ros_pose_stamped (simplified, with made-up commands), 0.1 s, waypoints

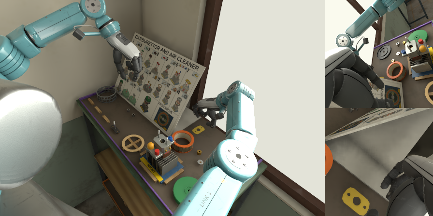R 709 -211 49, 0 0 -100, 48 87 0, 26, tips 16 19 106, 16 75 107, 6 44 75. L 575 37 265, 0 0 -100, -5 100 0, 12, tips 15 -28 124, 15 -66 126, 6 -44 74. Base. Camera 82 -282 620, 71 28 -64, 40 -92 4
right_pose: {position: {x: 0.7089, y: -0.2114, z: 0.0490}, orientation: {x: -0.250, y: -0.968, z: -0.001, w: 0.002}}
right_gripper: {position: 0.0257}
right_thumb: {thumb_x: 0.0162, thumb_y: 0.0186, thumb_z: 0.1065}
right_index: {index_x: 0.0164, index_y: 0.0751, index_z: 0.1072}
right_middle: {middle_x: 0.0061, middle_y: 0.0436, middle_z: 0.0747}
left_pose: {position: {x: 0.5748, y: 0.0374, z: 0.2652}, orientation: {x: -0.024, y: 1.000, z: -0.001, w: 0.001}}
left_gripper: {position: 0.0119}
left_thumb: {thumb_x: 0.0149, thumb_y: -0.0280, thumb_z: 0.1242}
left_index: {index_x: 0.0148, index_y: -0.0661, index_z: 0.1259}
left_middle: {middle_x: 0.0062, middle_y: -0.0436, middle_z: 0.0739}
base: {forward: 0.0000, left: 0.0000, turn_left: 0.000}

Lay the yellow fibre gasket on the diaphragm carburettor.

right_pose: {position: {x: 0.6951, y: -0.2024, z: 0.0146}, orientation: {x: -0.257, y: -0.966, z: -0.002, w: 0.002}}
right_gripper: {position: 0.0259}
right_thumb: {thumb_x: 0.0157, thumb_y: 0.0189, thumb_z: 0.1069}
right_index: {index_x: 0.0160, index_y: 0.0751, index_z: 0.1077}
left_pose: {position: {x: 0.5747, y: 0.0381, z: 0.2657}, orientation: {x: -0.024, y: 1.000, z: -0.001, w: 0.000}}
left_gripper: {position: 0.0122}
left_thumb: {thumb_x: 0.0148, thumb_y: -0.0281, thumb_z: 0.1242}
left_index: {index_x: 0.0147, index_y: -0.0659, index_z: 0.1258}
left_middle: {middle_x: 0.0066, middle_y: -0.0438, middle_z: 0.0732}
base: {forward: 0.0003, left: 0.0000, turn_left: 0.000}
